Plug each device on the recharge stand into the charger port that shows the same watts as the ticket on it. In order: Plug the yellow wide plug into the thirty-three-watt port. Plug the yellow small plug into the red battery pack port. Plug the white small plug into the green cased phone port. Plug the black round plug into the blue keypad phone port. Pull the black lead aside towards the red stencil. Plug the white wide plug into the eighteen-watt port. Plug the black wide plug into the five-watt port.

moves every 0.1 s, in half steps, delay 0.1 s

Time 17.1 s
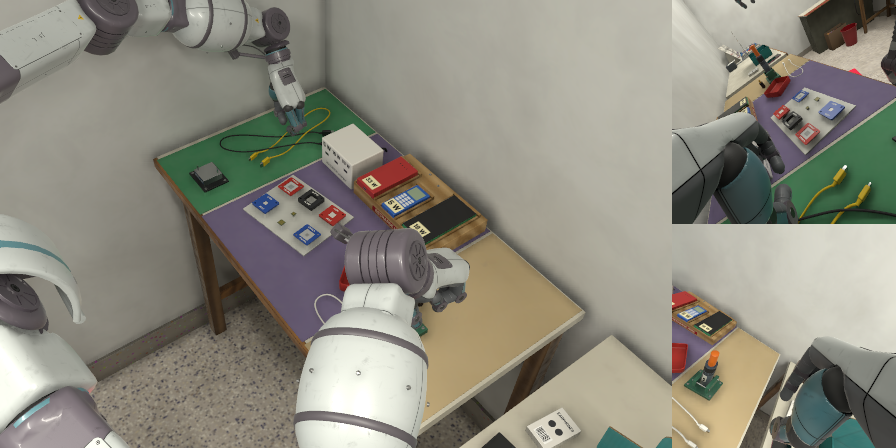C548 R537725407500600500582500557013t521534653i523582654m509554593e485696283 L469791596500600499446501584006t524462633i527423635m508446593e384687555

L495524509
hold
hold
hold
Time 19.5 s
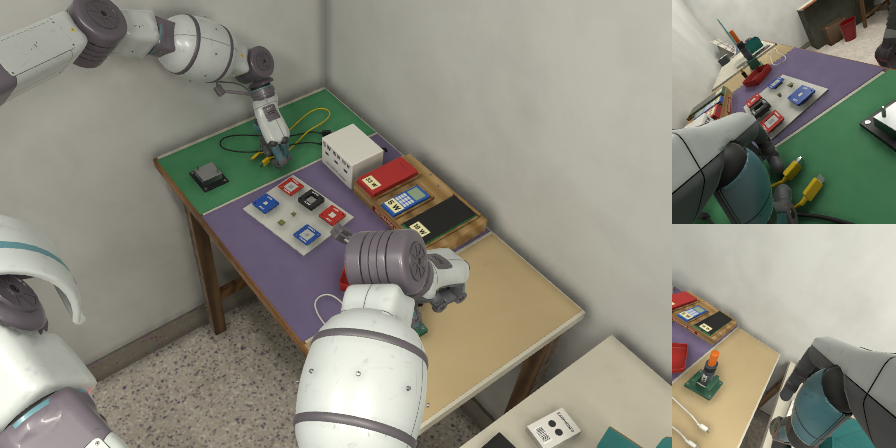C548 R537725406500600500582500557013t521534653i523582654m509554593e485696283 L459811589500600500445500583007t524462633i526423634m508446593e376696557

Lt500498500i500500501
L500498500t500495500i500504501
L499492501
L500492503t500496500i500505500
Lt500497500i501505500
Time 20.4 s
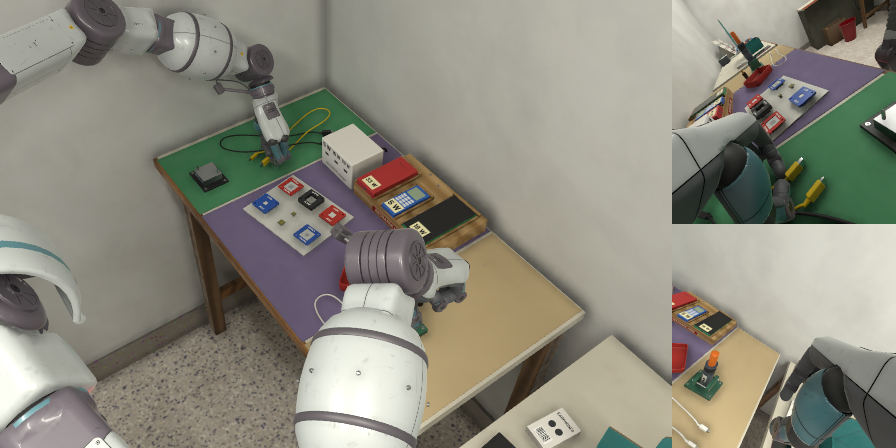C548 R537725407500600500582500557013t521534653i523582654m509554593e485696283 L459810589500600500445500583000t524454634i528432636m508446593e376695557

Lt500495499i500500499
Li500500499
Lt500499499i501503499
Lt500498498i501506498m500500497
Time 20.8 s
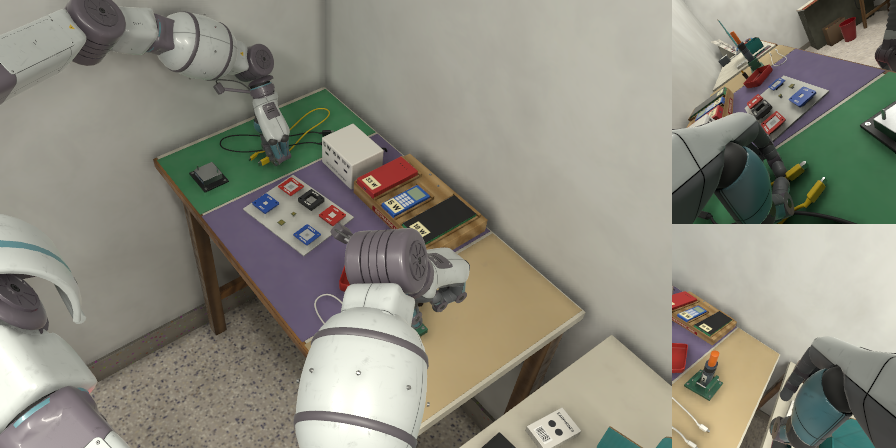C548 R537725407500600500582500557013t521534653i523582654m509554593e485696283 L459810589500600500445500583000t524451634i527432636m508446593e376695557

Li501505498m500501496
Lt500498498m500500496
Lm500500496
Lm500500497
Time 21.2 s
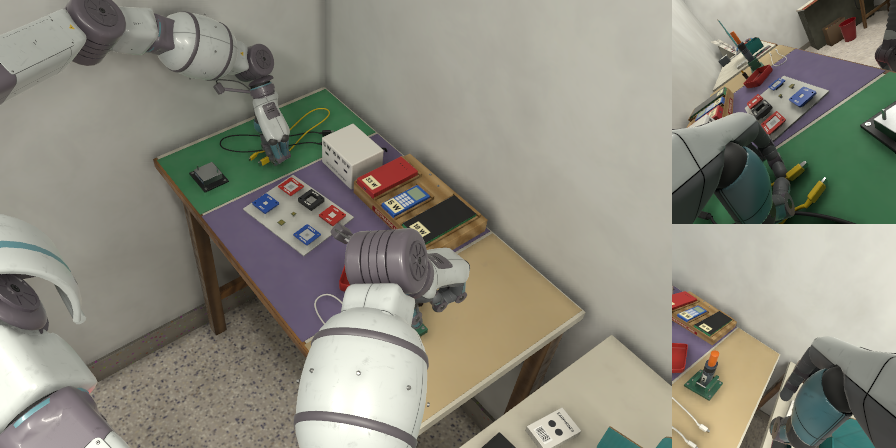C548 R537725407500600500582500557013t521534653i523582654m509554593e485696283 L459810589500600500445500583000t525452634i528434636m508447589e376695557

Lm500500497
Lt500496498i500504498m500499498
L500488500t500494497i501506497m500499497
L500472500m500500497
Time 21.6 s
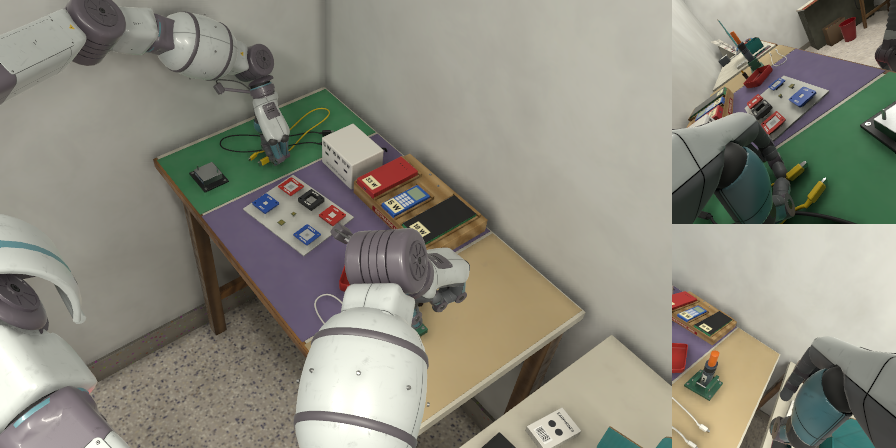C548 R537725407500600500582500557013t521534653i523582654m509554593e485696283 L459810589500600500445500583000t525453633i528434636m508446585e376695557

L501460499501508499500m500500496
L503458494503518500500
L507458490503528500500m500499497
L512456487504534498500t500493497i501506497
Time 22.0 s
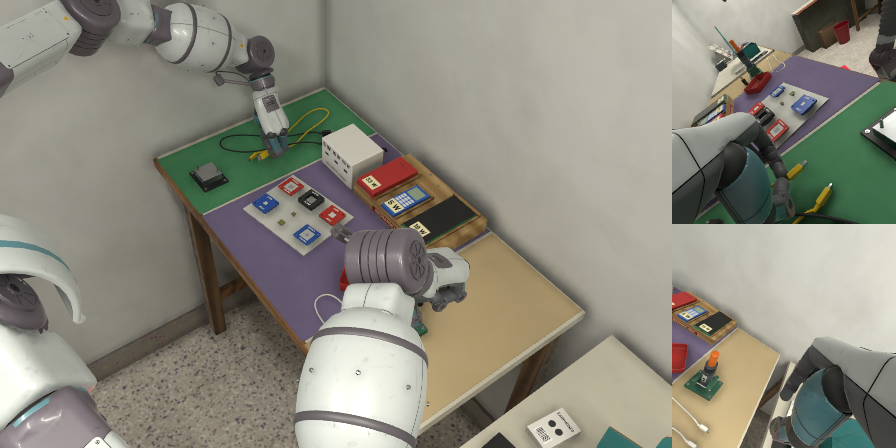C548 R537725407500600500582500557013t521534653i523582654m509554593e485696283 L459802589500600501452499588000t525453633i528435635m508445580e375688559

L515456481503538497500
L518456478504538496500t500492496i501507496
L519458477503538494500t501491495i502509495
L521458475501538493500i502508496
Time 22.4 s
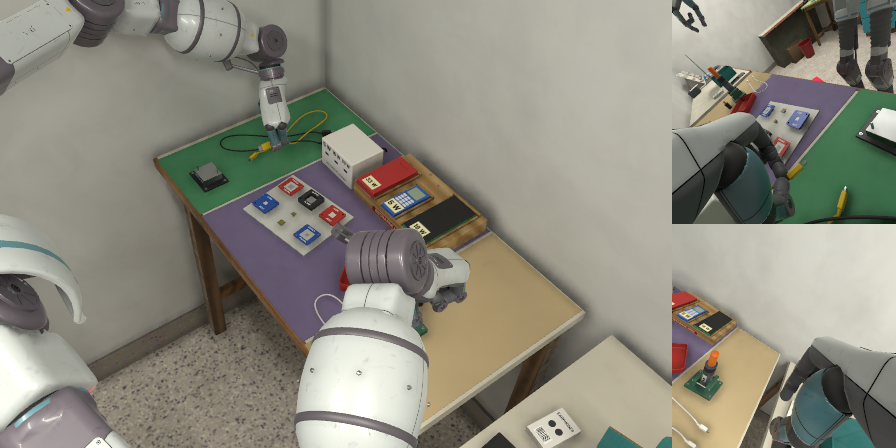C548 R537725407500600500582500557013t521534653i523582654m509554593e485696283 L462794585504600504474497597000t525452634i528435636m508445579e378684559

L521458475500538492500t500494497i501506497
L522456474500538492500
L522458474500538492500t500492496i501507496
L523458472500538489500t500493496i501506496
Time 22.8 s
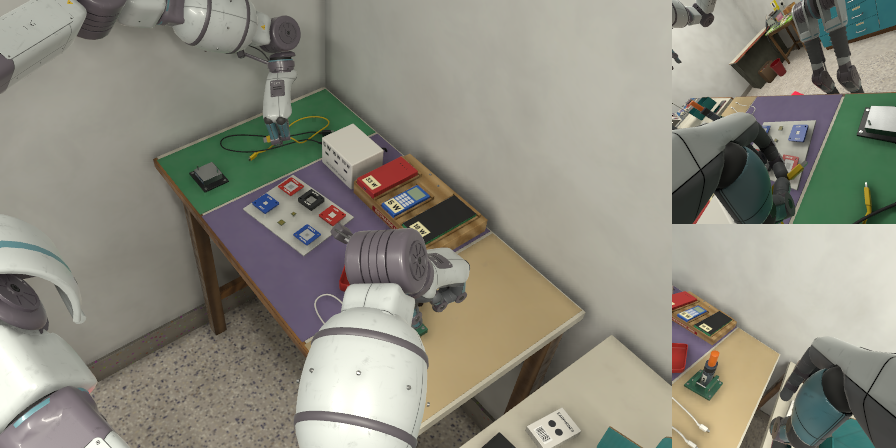C548 R537725407500600500582500557013t521534653i523582654m509554593e485696283 L467785580511599502502497600000t525452634i528435636m508445579e381679558

L523458472498536487500t500492496i501508496
L522458474498536487500t500490495i501509495e515476495
L522458477498536487500t501489494i502510494e517476494
L522458474497536486500t501488493i502511493e513478495
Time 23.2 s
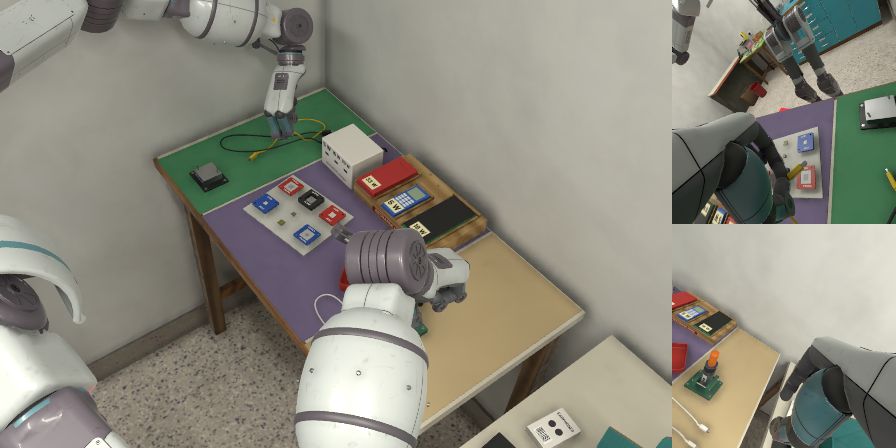C548 R537725407500600500582500557013t521534653i523582654m509554593e485696283 L472776574520598498528496596000t525452634i528435636m508445579e384674557

L523460470495536485500t500487493i501512493
L525458471495534485500
L525458471494534483500
L526460470495534482500t500487493
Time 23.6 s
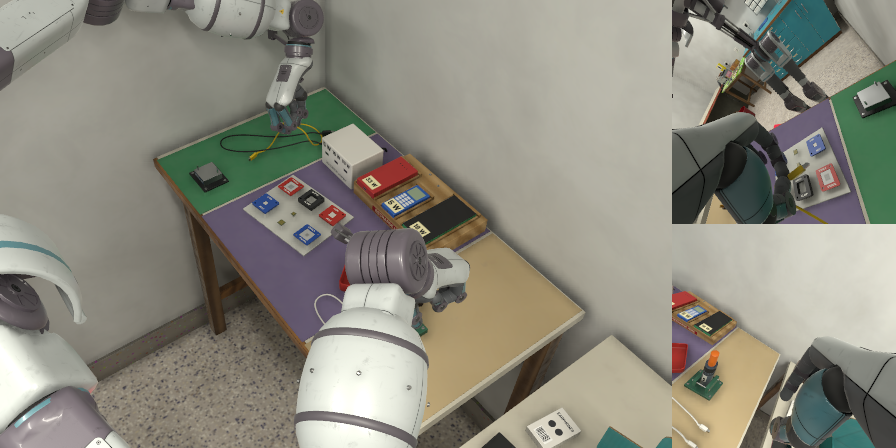C548 R537725407500600500582500557013t521534653i523582654m509554593e485696283 L477767568529595489552494585000t526452634i530435636m508445579e386670556

L525464468495534482500
L526464467495534482500i501512492
L526468467494534480500
L527468465492532479500
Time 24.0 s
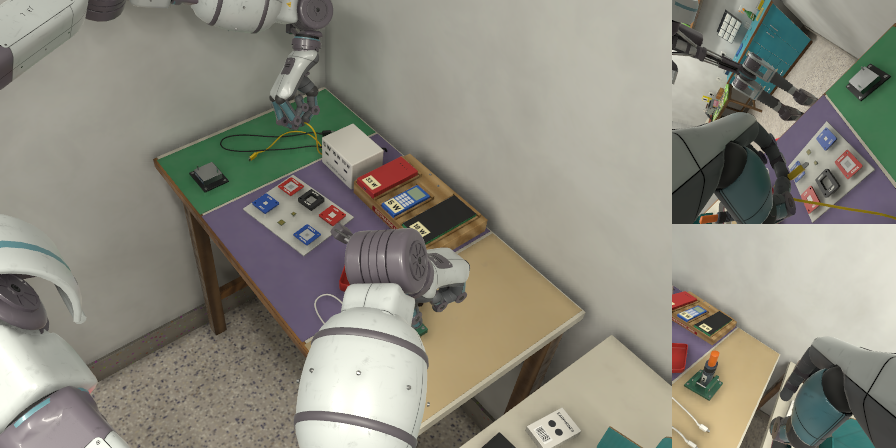C548 R537725407500600500582500557013t521534653i523582654m509554593e485696283 L484757560538589475572488568000t525452634i528435636m508445579e388667555

L526472464491532480500t501487493
R500498500 L527474462492532479500
R500486503502502504500 L526480464492532479500i502511493e513494493
R502472510503504511500 L524480465492530479500t501490495i502509495
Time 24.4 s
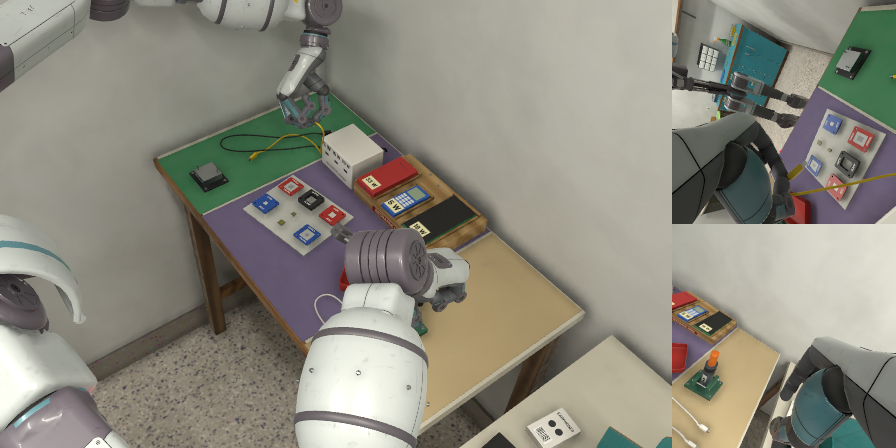C548 R537725407500600500582500557013t521534653i523582654m509554593e486696283 L490751552544581460584479550000t525452634i528435636m508445579e390667554

R503474523505506521500 L525484465491530478500t500492496i500508496m500500502
R502488535508508529500 L523488467489530476500t498491495i497508495
R501498542509512534500 L522492471489530476500t500492496i500507496m500500503
R503502544510512537500 L520490473491528475500t500495497i501505497m500501503
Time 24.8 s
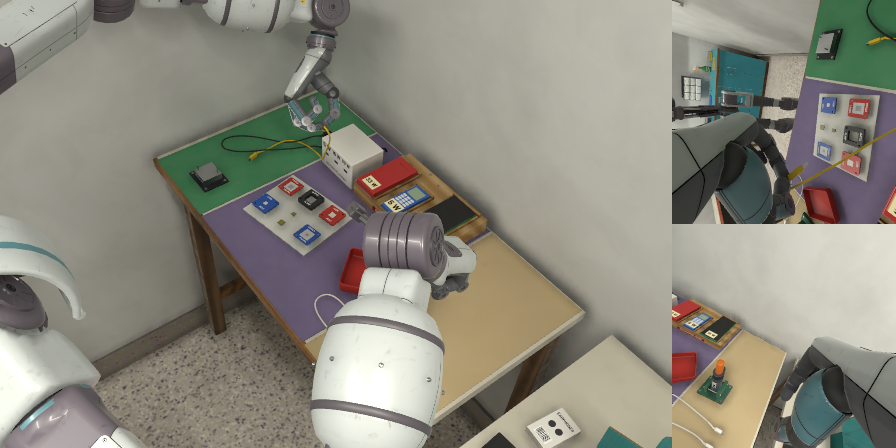C548 R536720412483598505584511553013t521534653i523582654m509554593e491703293 L495748544546570445589467532000t524452634i528435636m508445581e392668553

R501504542508512535500 L519492471491528475500t500496498i501504498m500501504
R501506540508514535500 L516496471489528476500m500500504
R503504541508516535500 L513498474488528475500m500500503
R501506542508516535500 L512498478489526473500m500500502
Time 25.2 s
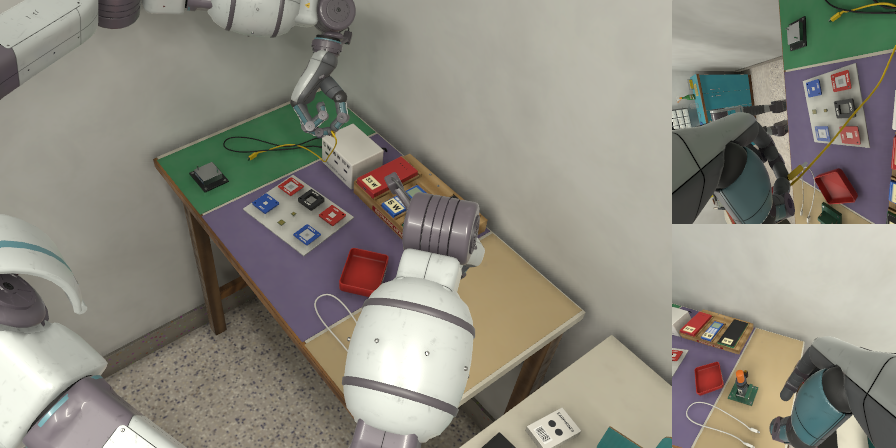C548 R536721420462592513584528547013t521534653i523582654m509554593e495708301 L498746538544559433587455518000t525452634i528435636m508446585e393671552

R500508544508516532500 L511500480489526473500
R500508544507516534500 L509502481487526473500m500500501
R500508544507518534500 L508502483487526473500
R500506547507518534500 L507502484488524472500e504516498
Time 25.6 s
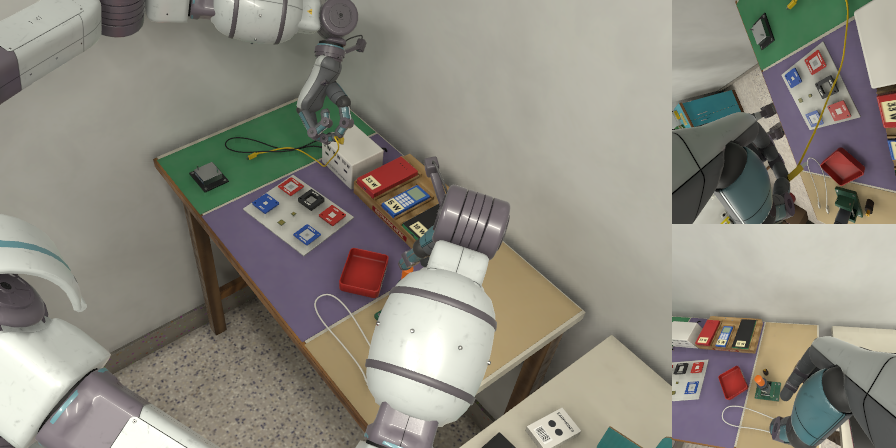C548 R535722430442578524579547540013t521534653i523582654m509554593e498714312 L500745533540545420580440506000t525452634i528435636m508446587e394675552

R499508548505518532500 L507502484488524472500
R497508550504518534500 L505502486485522472500
R494508555504518534500 L505504486485522472500
R493508560504520534500 L504504487486522471500
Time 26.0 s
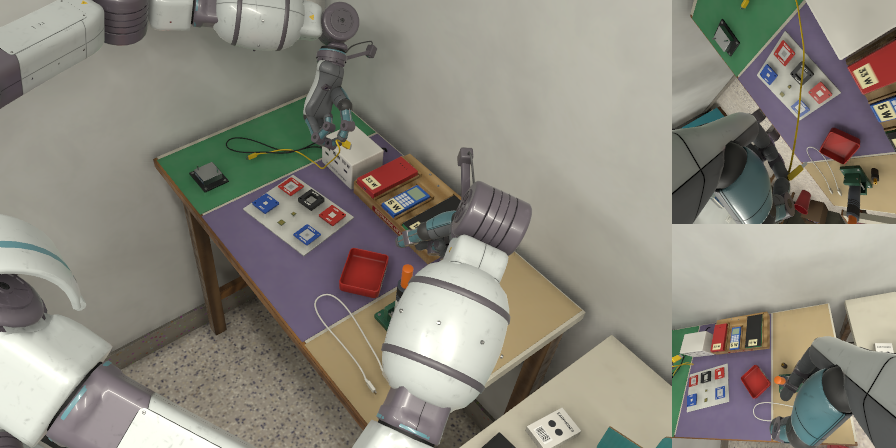C548 R534723442427558536568566531013t521534653i523582654m509554593e501720324 L502745529531527409564423499000t525452634i528435636m508446587e395681551

R493506562502520532500 L504502487486522471500
R492506561501518531500 L504504487485520472500
R494504541501512520500 L504502490490512482500
R499500516502506507500
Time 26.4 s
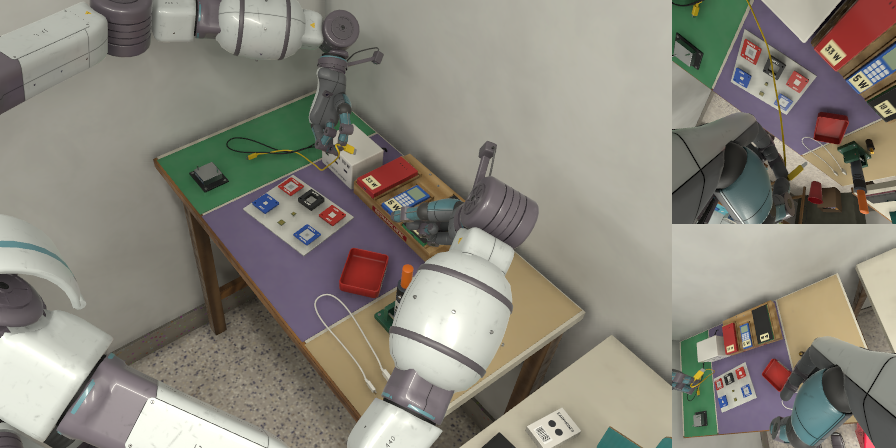C548 R532723454422542546556579524013t521534653i523582654m509554593e501724333 L502745526521514403549413498000t525452634i528435636m508446587e396685550

R500498500
hold
L499500499500500500500
hold
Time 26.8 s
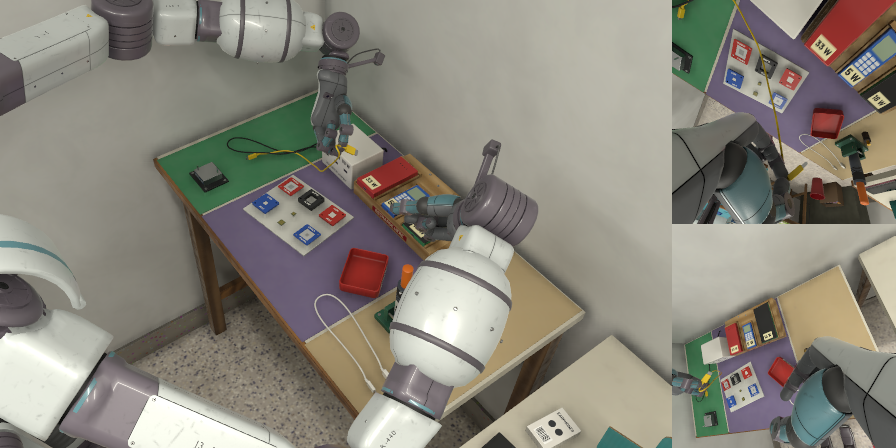C548 R532723456422539549554581523013t521534653i523582654m509554593e501725334 L502745525520512403546411499000t525452634i528435636m508446587e396686550

R499502513500502506500e498510514 L503502500497504494500
R493504540499510518500 L504502493491510483500
R488508568498516528500 L505502489487516473500
R485508585498520534500 L505504489485518469500
